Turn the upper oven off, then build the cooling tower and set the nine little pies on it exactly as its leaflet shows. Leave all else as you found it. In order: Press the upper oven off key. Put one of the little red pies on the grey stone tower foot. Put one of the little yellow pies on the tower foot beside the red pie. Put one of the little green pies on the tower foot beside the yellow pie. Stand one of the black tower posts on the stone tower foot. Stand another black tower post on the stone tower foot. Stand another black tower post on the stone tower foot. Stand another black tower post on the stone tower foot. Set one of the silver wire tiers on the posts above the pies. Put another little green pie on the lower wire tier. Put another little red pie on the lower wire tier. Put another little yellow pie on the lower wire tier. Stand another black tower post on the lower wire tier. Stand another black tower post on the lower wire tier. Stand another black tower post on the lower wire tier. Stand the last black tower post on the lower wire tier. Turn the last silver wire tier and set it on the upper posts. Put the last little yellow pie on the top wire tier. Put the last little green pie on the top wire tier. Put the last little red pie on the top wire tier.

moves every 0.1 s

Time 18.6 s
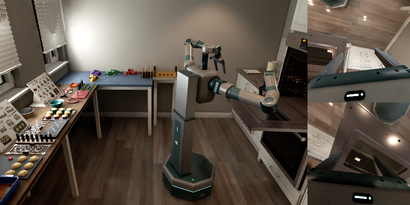C525 R743698674519598508462500592128e702662594 L688678841530594512462500592127e602610887

R499498501
hold
hold
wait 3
R498499500
R497498500
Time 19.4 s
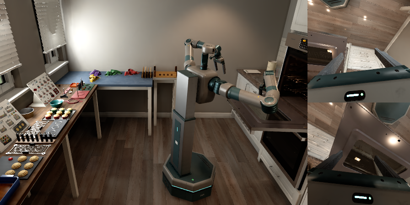C525 R743698674519598508461500592128e702662594 L688678841531594512462500592127e602611887

hold
hold
hold
hold
B497501505
B492503514
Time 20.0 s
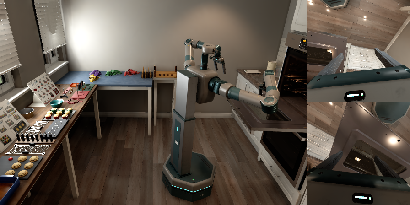C525 R743698674519598509461499592128e703662594 L688678841530594512461500592127e601611887

B486505525
B480507535
B474508544
R497498501 B470509551
B466510559
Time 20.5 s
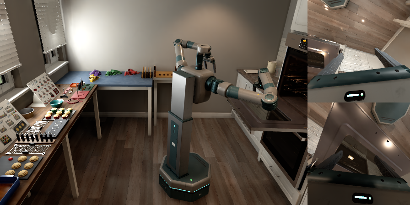C525 R737698694517598511448500585128e709662608 L658678851528594517448500586127e566611883

B462512566
B459512571
B457512574
B455513577
B455514579
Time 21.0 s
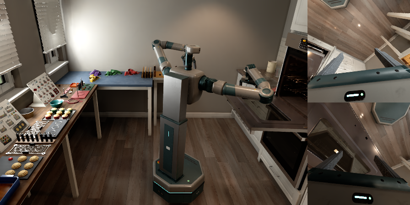C525 R719698727514598515427500568128e715662637 L600678857523594524427501568127e503611863

B455513579
B455512577
B457512574
B460512570
B463511565
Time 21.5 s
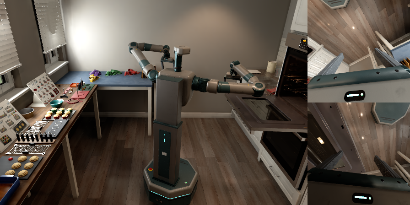C525 R691697756509598519410500544128e713662669 L540678846515594529411501545127e445611824

B467510558
B471509550
B476508542
B482506533
B488504523
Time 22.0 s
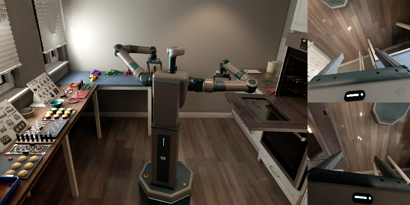C525 R671697768506598520404500528128e707662688 L507678831510594531404501529127e416611792

B493503512
B497502506
B499505508
B497510517
B495516528
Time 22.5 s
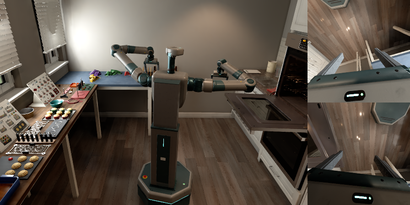C525 R664698774504598520403499523128e704662694 L497678827507595532403500523127e408611784

B492522538
R495497498500500499500 B490527547
B489531555
R499499499 B488534562
B486537567
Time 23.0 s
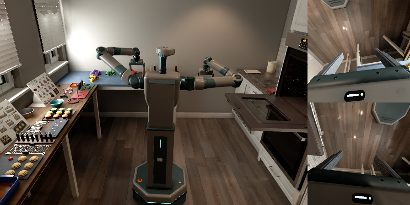C525 R629698794500598521400500504128e685662724 L455678815502594533400500504127e377611755

B484540572
B483542576
B483543579
B483543579
B483543578
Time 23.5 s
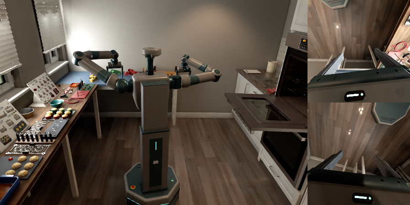C525 R572698812495598520403500475128e646662761 L399678781492594532403501475127e342611702

B484542576
B485540573
B486537568
B487534562
B489531555
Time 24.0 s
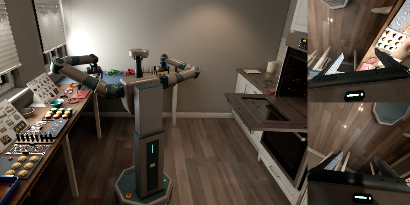C525 R517697813490598518414500450128e601662783 L358679737484594529413501450127e325611645

B491526547
B493521538
B494516529
B496511519
B499505509
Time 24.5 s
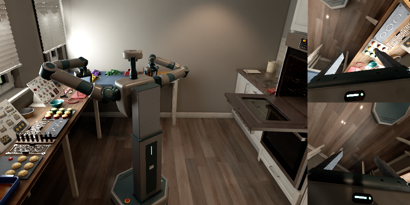C525 R490697807488598516421500439128e577662790 L343679711481594527421501439127e322611616

B501503506
B504505511
B508510521
B511516532
B513521542
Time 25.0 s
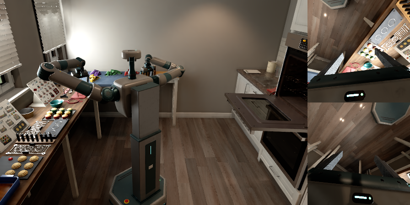C525 R475698809486598515425499433128e563662796 L335678703478594525425500434127e319611606

B516526550
B519529557
B520532564
B521535569
B523537573
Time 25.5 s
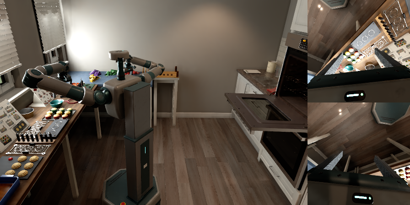C525 R421698803483598511442500418128e510662810 L309678667473594519442500418127e316611569

B524539577
B524540579
B524540579
B523539578
B523538575
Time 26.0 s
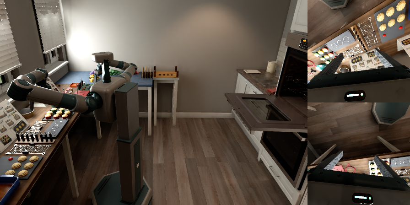C525 R355698776481598506469500405128e439662810 L288679614469594511469501405127e324611522

B522536571
B520533566
B518530560
B517526552
B514522544
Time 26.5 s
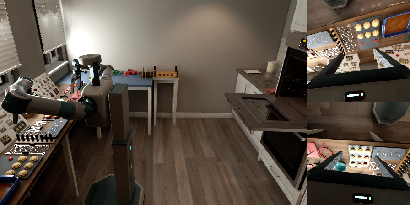C525 R310698741480598501493500400128e382662794 L284679567467594503493501400127e341611487

B511517535
B508512525
B505508515
B502503506
hold
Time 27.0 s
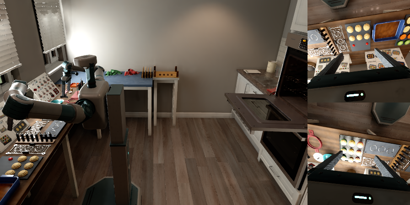C525 R297697726480598500501500400128e364662785 L286679550467594500501501400127e349611476

hold
hold
hold
hold
hold
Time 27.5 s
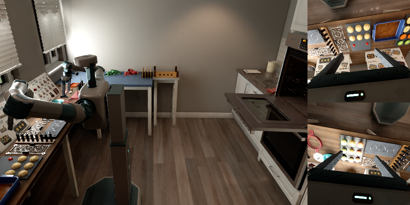C525 R297698727479598500501500400128e364662786 L286678551467594500501500400127e349611477

hold
hold
R499507499500497499500
R497517498501492498500
R494530496502487497500
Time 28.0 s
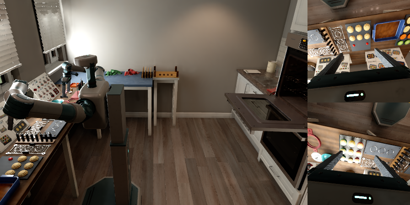C525 R296701726481598499506500400128e364663786 L286678551467594500501500400127e349611477

R491540496502482496460
R490548495502479495460
R489551495502478495460
R490553495502477495480
R489553495503477495500
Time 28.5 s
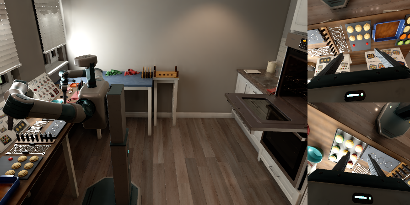C525 R292721725489599497536501407068e360668785 L286678551467594500501500400127e349611477

R489553495503477495500
R489553496503477495500
R490551496503477495500
R490549496502478495500
R492540497502482496500e481514492
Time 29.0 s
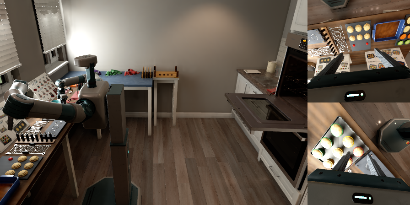C525 R287743723498600499564500423068e352676781 L286678551467594500501500400127e349611477

R494530497502487497500
R497517498501492499500
hold
hold
R501499500500500500500
hold
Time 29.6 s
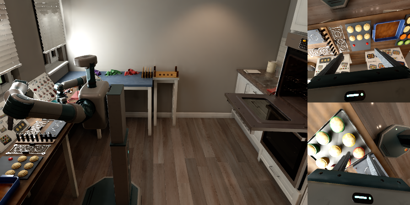C525 R286749722500600500571500430068e348678780 L286678551467594500501500400127e349611477

hold
hold
R501506499
R502513500
R503522500
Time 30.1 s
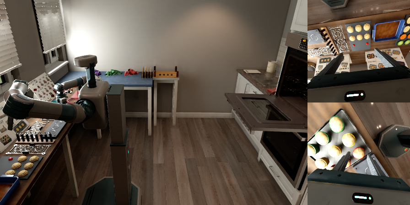C525 R285751722500600500571500430068e348679780 L286678551467594500501500400127e349611477

R502525500
R502524500
R501520500
R501512500
hold
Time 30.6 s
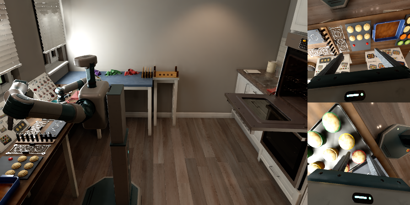C525 R286760723500600500571500430068e348682779 L286678551467594500501500400127e349611477

hold
R501499499500500500484
hold
hold
hold
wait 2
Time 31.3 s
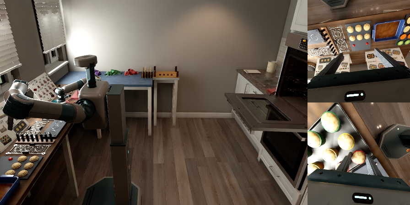C525 R286761723500600500571500430054e348682779 L286678551467594500501500400127e349611477

R501490499
R501481498
R500469493
R500461485
R499459471
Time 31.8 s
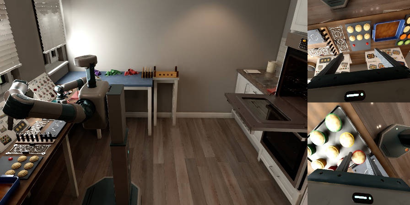C525 R286753721500600500571500429054e347680779 L286678551467594500501500400127e349611477

R499462458
R498469447
R498477440
R497485436e446508467
R497490435
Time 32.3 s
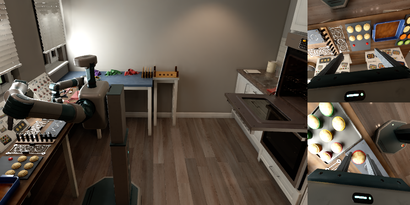C525 R285741700500600500571500429054e331682771 L286678551467594500501500400127e349611477

R498494434500500500500
R498498433
R498501434
R497503434
R497504437e457509449
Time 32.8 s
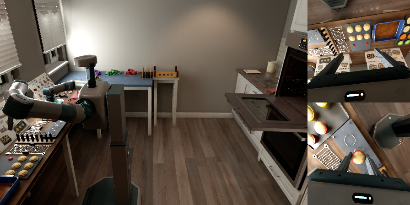C525 R283740673500600500571500429054e310687752 L286678551467594500501500400127e349611477

R498505441e461497453
R499505453e470493463
R500504466
R500502480
hold
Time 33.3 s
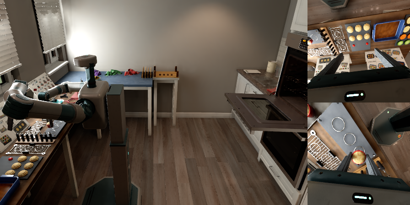C525 R283743654500600500571500429054e298686737 L286679551467594500501500400127e349611477

hold
hold
hold
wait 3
R501499502
hold
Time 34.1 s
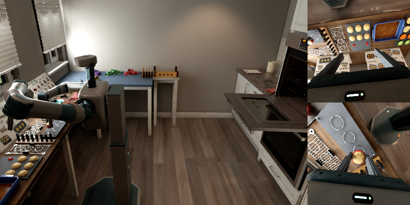C525 R282743653500600500571500429054e297686736 L286678551467594500501501400127e349611477

hold
hold
hold
R502508501
R502516502
R502525503
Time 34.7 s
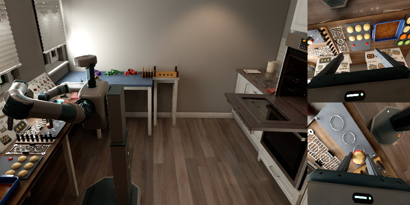C525 R283745654500600500571500429054e298688736 L286678551467594500501501400127e349611477

R501528502
R501526501
R501522501500500500510
R501513501
hold
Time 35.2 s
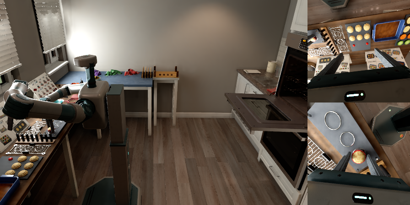C525 R283755654500600500571500429064e300693737 L286678551467594500501501400127e349611477

hold
hold
hold
R501489500
R501479501
R500472503
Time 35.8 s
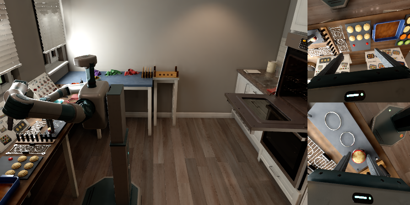C525 R283753654500600500571500429064e300692737 L286678551467594500501501400127e349611477

R500472509
R497476524
R494482540
R490488556
R488493565500500501504
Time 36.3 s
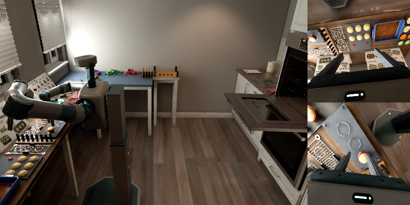C525 R280744665500600500571500429064e304686746 L286679551467594500501501400127e349611477

R488497570
R488500572e543487544
R488502573e543487540
R487503572e541487535
R487504572
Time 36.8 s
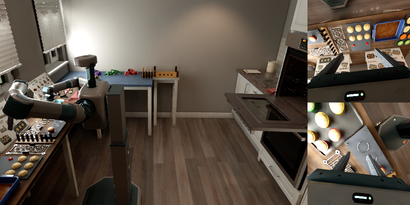C525 R274744694500600500571500430068e322681765 L286678551467594500501501400127e349611477

R487505572
R487506573
R487507572
R488507570
R488507565
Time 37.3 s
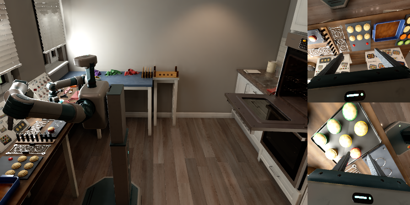C525 R268747724500600499571499430068e337678775 L286678551467594500501500400127e349611477

R490505554
R493504541
R496502524
hold
R500499504
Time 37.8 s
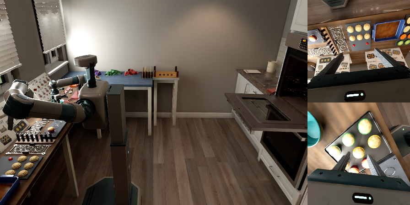C525 R265749740500600499571500430068e342678777 L286678551467594500501500400127e349611477

hold
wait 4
R501499499
R501499498
hold
hold
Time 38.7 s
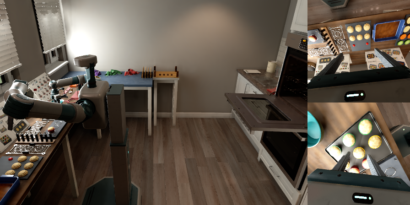C525 R265749740500600500571500429068e342678777 L286678551467594500501500400127e349611477

hold
R502505499
R502513498
R502521498
R502525498
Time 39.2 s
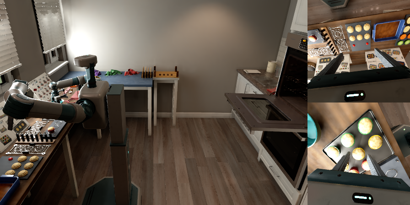C525 R265754739500600500571500430068e342679777 L286678551467594500501500400127e349611477

R501524499e496507497
R501519499e497504498
R501512500
hold
hold
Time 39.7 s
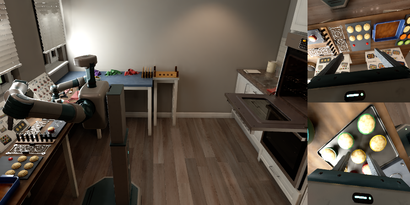C525 R265761739500600500571500429068e341681777 L286678551467594500501500400127e349611477

R501499499500500500484
hold
hold
hold
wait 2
R501490499
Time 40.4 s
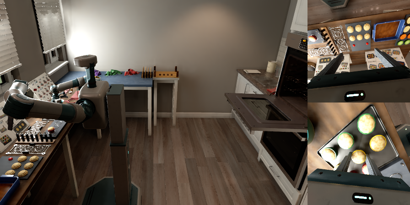C525 R265761739500600500571500429054e341681776 L286678551467594500501500400127e349611477

R501481498
R502468493
R504460485
R508458472
R511462460
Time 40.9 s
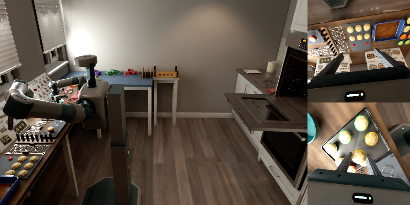C525 R267748734499600500571500429054e341677777 L286678551467594500501500400127e349611477

R514470449
R515477443
R517484439e473501485
R517490437e469501482
R517494436
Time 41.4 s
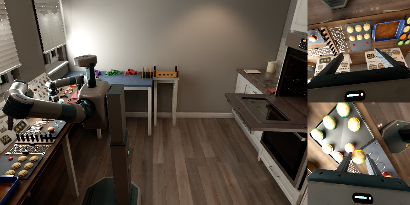C525 R273740710499600500571501429054e333677772 L286678551467594500501500400127e349611477

R517498435
R517500435
R517503436
R517505439
R516505444
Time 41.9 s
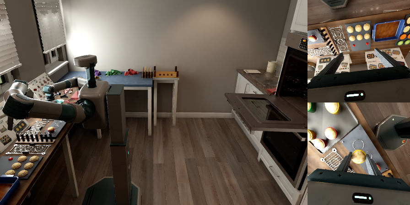C525 R279741684499600500571501429054e318681761 L286678551467594500501500400127e349611477

R513505455
R510504467
R507502480
hold
hold
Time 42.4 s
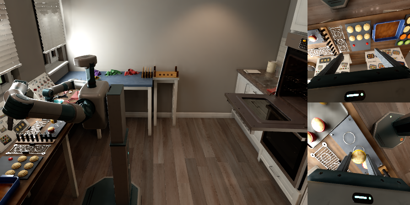C525 R283743673500600500571501429054e310684753 L286678551467594500501500400127e349611477

R501499500
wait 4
R501499501
hold
hold
hold
R501508500
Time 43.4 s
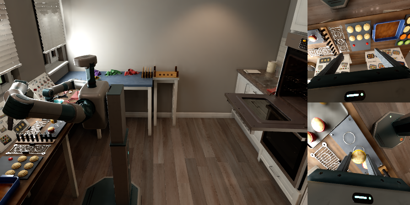C525 R283743673500600500571500429054e310684753 L286678551467594500501500400127e349611477

R501517500
R501525500
R500528501
R501527501
R501522500500500500510
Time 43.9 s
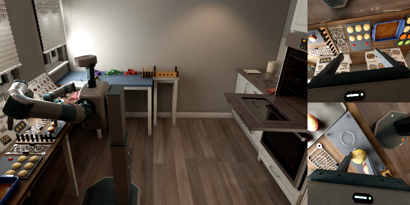C525 R282753673500600500571500429054e311689753 L286678551467594500501500400127e349611477

R501514500
hold
R501502500
hold
hold
hold
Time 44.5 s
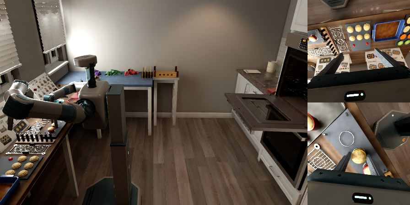C525 R282756673500600500571500429064e312691753 L286678551467594500501500400127e349611477

R501489500e497492500
R501479501
R501472503
R502472508
R503476522
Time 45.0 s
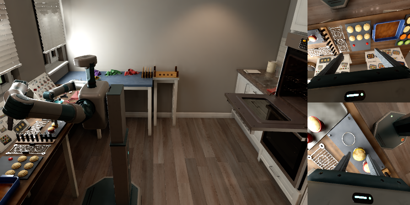C525 R282748674500600500571500429064e311687754 L286678551467594500501501400127e349611477

R503481537
R504488553
R504493563500500500504
R505497569
R505499571
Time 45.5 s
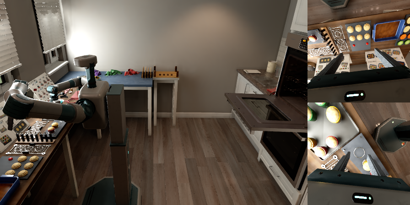C525 R283744697500600500571500430068e326681768 L286678551467594500501501400127e349611477

R505502571
R505503571
R505504571e551485525
R505505571e546484520
R505505571
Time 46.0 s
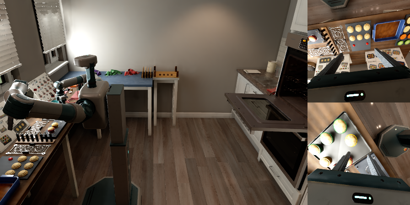C525 R285746727500600500571499430068e348675780 L286678551467594500501501400127e349611477

R505506570
R505506568
R504506564
R504505553
R503504540
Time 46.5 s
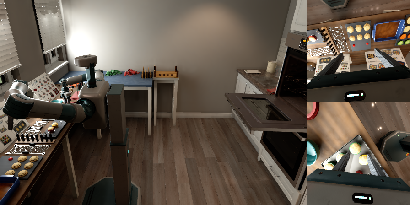C525 R286749753500600499571499430068e363671785 L286678551467594500501500400127e349611477

R503502524
hold
hold
hold
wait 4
R501498498
